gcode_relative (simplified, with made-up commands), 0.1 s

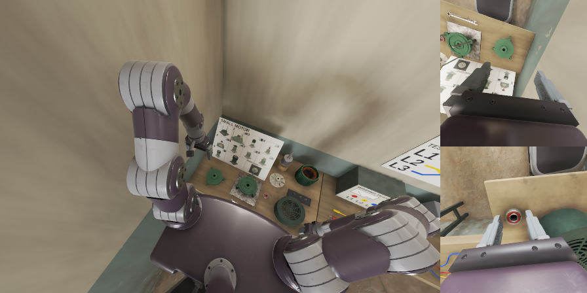R 238 -380 26, 0 0 -100, 0 100 0, 50. L 321 261 333, 0 0 -100, 0 100 0, 94. Base. Camera 8 26 943, 52 22 -83, 38 -92 0

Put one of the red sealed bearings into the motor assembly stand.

T1 G91 G1 X0.8 Y-0.6 Z-1.0
